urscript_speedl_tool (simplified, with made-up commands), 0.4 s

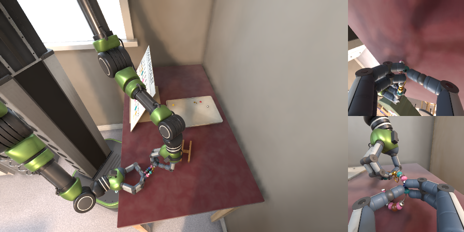R -103 681 232, 100 2 6, 7 -4 -100, 3, tips 0 -11 129, 12 7 130, -12 11 130. L -57 687 290, -51 86 -6, 77 43 -47, 2, tips 0 10 129, 12 -11 132, -12 -6 130. Base. Camera 732, 2 77 64, 100 -2 0

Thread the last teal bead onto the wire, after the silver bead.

right: speedl(in_tool([0.000, 0.000, 0.000, 0.00, 0.00, 0.00]), a=5)
right: rq_move(255)
right: set_thumb([0.000, 0.000, 0.000])
right: set_index([0.000, 0.000, 0.000])
right: set_middle([0.000, 0.000, 0.000])
left: speedl(in_tool([-0.008, 0.000, -0.004, 0.00, 0.00, 0.00]), a=5)
left: rq_move(255)
left: set_thumb([0.000, 0.004, 0.002])
left: set_index([0.000, 0.000, 0.000])
left: set_middle([0.000, -0.003, 0.000])
set_base([0.000, 0.000, 0.000])
